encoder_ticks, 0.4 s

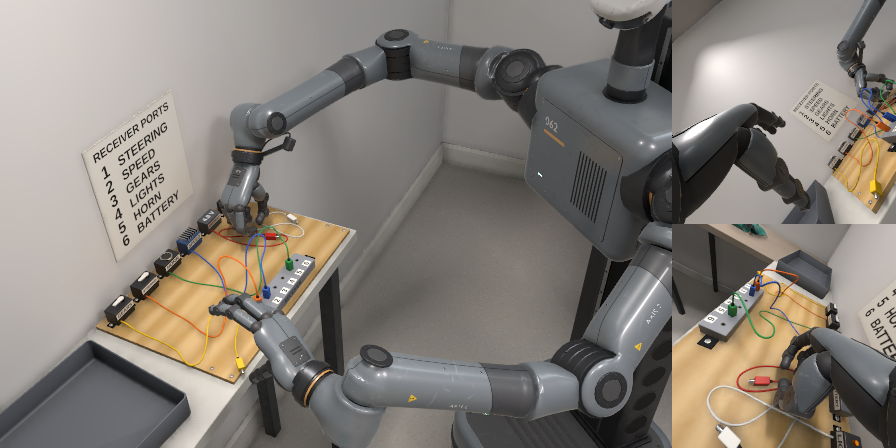R joints 52 76 -54 87 107 -56 -16, 619 -337 27, -18 11 -98, 82 57 -8, 4, tips 17 32 108, 25 61 109, 6 44 75, -13 40 67. L joints 43 24 -6 72 108 -53 -83, 741 67 150, 54 -68 -50, -3 58 -82, 96, tips 17 13 122, 29 -106 123, 6 -107 125, -18 -107 121. Torso joints 570. Camera 842 789 929, -26 -74 -62, -93 37 -5
2637,2913,1438,3038,3262,1407,1862,4,17,32,108,25,61,109,6,44,75,-13,40,67,2536,2324,1982,2872,3276,1444,1109,96,17,13,122,29,-106,123,6,-107,125,-18,-107,121,570

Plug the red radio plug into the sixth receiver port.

2651,2867,1441,2957,3297,1343,1836,4,17,31,108,25,61,109,6,44,74,-13,40,67,2536,2323,1982,2872,3276,1444,1108,96,17,13,122,29,-106,123,6,-107,125,-18,-107,121,570
